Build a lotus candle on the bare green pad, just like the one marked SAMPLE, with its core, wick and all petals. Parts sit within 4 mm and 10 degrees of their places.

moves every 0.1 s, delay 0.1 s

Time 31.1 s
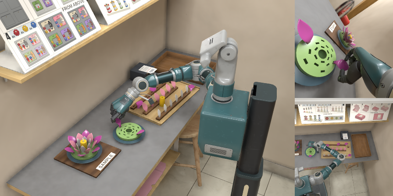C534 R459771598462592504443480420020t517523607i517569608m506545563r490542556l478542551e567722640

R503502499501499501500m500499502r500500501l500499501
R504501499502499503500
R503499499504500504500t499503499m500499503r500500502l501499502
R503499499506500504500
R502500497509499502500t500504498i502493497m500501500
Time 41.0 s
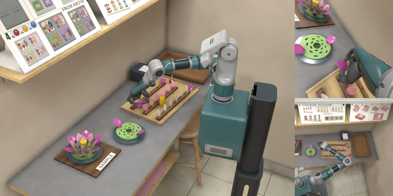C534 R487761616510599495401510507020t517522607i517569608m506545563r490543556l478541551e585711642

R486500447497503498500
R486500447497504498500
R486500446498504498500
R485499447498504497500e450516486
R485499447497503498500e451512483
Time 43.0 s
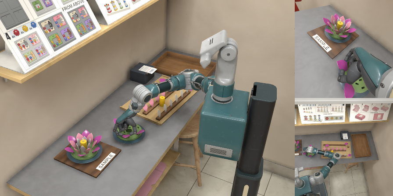C534 R473771568514592463403521513020t517522607i517569608m506545563r490543556l478541551e554732634

R500503499
R500502499
R500501500499500500500
R500500501498500500500
R499500501496500501500
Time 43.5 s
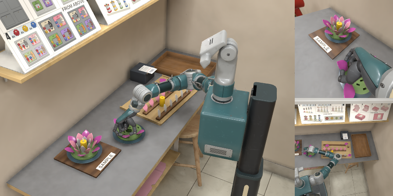C534 R473772569514590458403521512020t516522607i517569608m506545563r490543556l478541551e557733635

R498500501495499502500
R499500501494499505500
R501499501493499509500
R504500502493499512500
R506500501492499514500
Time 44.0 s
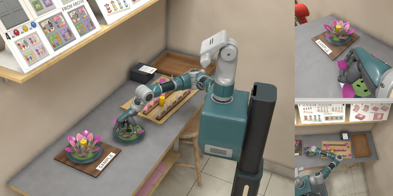C534 R472772569507586449401513509020t517522607i517569608m506545563r490543556l478541551e562733636

R505501501494500512500
R504501500497500507500
hold
hold
hold
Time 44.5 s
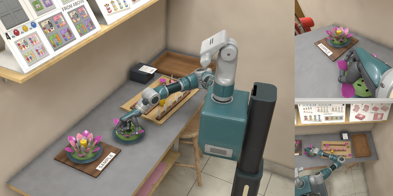C534 R473772570495583444400500508020t516522607i517569608m506545563r490543556l478541551e572733637

R501500499
hold
R502501499
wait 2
R501501499
R500502499500501500500
R500503499
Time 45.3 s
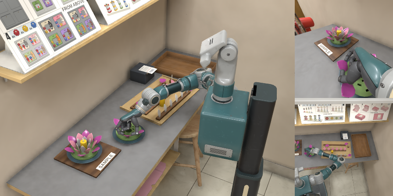C534 R474773570495582444400500508020t516522607i517569608m506545563r490543556l478541551e572733637

R500502499t500504498i501494497
Rt500501499i500498499
Rt499499500i500501500
Rt499498500i500501500
Rt499497500i500502500
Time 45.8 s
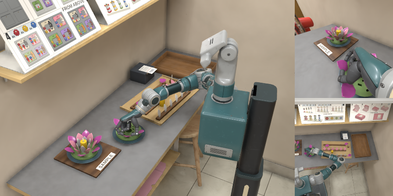C534 R473773570495582444400500509021t516522607i517570608m506545563r490543556l478541551e572733637

R501500499t499497500i499503500
Rt497494501i499507500m500499502r500499501l500499501
Rm500499505r500500503l500499504
Rt497494500m500498507r500499504l500499503
Ri500501499m500499507r500497505l501499506
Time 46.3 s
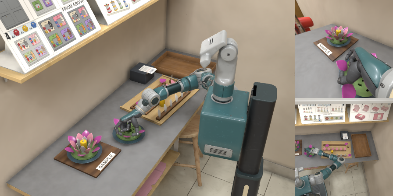C534 R473774570495582444400500509028t516518608i516577608m506544566r490543558l478540553e572733637

R501500499500500500500t498496499m500500506r500498506l501499504
R501498496t499497499l501499504
R502494496m500500503
R505487505501500500500r500500502
R510482518502500500500t501502499m500500501l500500501
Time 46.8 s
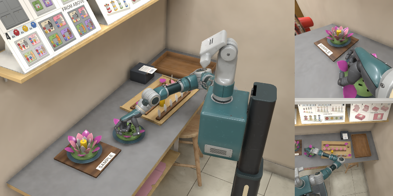C534 R474772569495582444400501509031t515514607i516577607m506543574r490541565l479539559e572733637

R519482532504500501500t501503499
R526485540505501501500
R532491542506501500500
R533496542507501500500
R534499541507501500500
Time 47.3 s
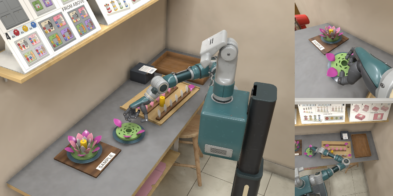C534 R486766588494587451401499511028t516517606i516577607m506543574r490540566l479539560e587718641

R534499541507501500500
R534500542507500500500
R534500542507500500500
R534499542507501500500e529462487
R534499541507501500500t500499500i500501500
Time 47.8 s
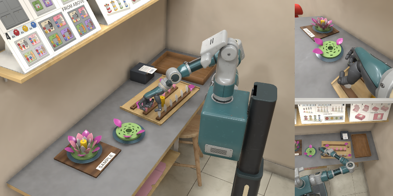C534 R503766611493592462401498512028t516517606i516577607m506543574r490540566l479539560e605694638

R534499542507501500500
R534501542507501499500
R534500542507501499500
R534499541507501500500
R534499542507501500500
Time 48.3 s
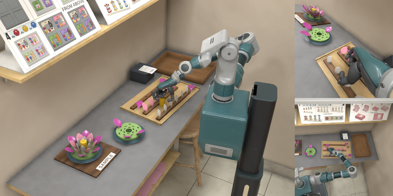C534 R521766634492596473401496514029t516517607i516578607m506543574r490540566l479539560e618682631

R535500542507501500500
R534500542507501500500
R534499542507501499500
R534499542507501499500
R534499542507501499500
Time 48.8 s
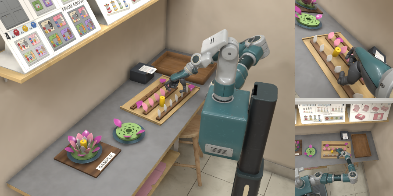C534 R539766656492599485401494515029t516517607i516578607m506543574r490540566l479539560e629683624

R534500542507501500500
R534500542507501500500
R534499542507501499500
R533499541507501499500
R529500537506501500500
